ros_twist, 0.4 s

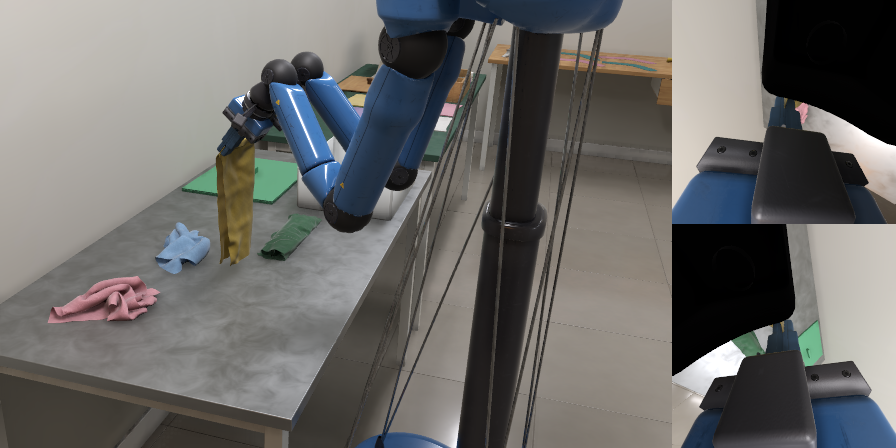R 506 -138 1134, 60 -11 -79, 78 -14 61, 3. L 526 -18 1134, 61 -11 -79, -77 15 -62, 3. Base. Camera -130 1430 1612, 24 -89 -38, -96 -28 4

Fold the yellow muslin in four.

right_twist: {linear: {x: 0.000, y: 0.000, z: 0.000}, angular: {x: 0.00, y: 0.00, z: 0.00}}
right_gripper: {position: 0.006}
left_twist: {linear: {x: 0.000, y: 0.000, z: 0.000}, angular: {x: 0.00, y: 0.00, z: 0.00}}
left_gripper: {position: 0.000}
cmd_vel: {linear: {x: 0.000, y: 0.000}, angular: {z: 0.000}}
